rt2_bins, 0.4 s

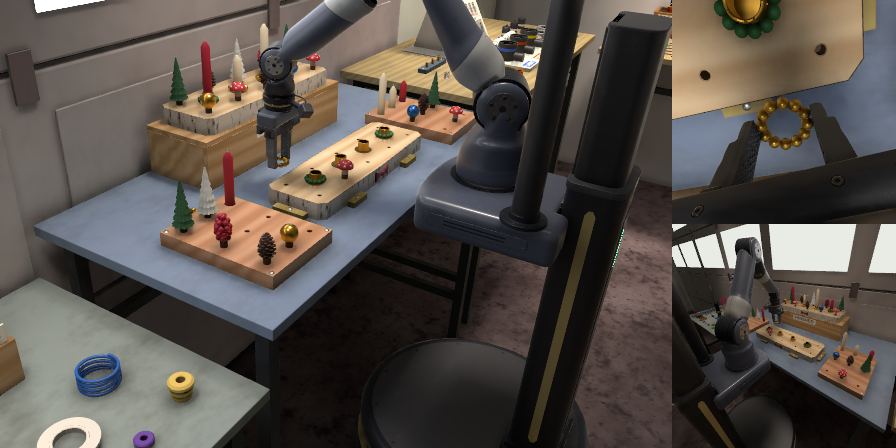R 497 163 75, 0 0 -100, -7 100 0, 48. Base. Camera -281 1282 680, 42 -76 -49, -86 -50 4

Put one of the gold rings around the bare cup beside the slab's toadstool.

0 84 75 144 128 128 142 167 128 128 128
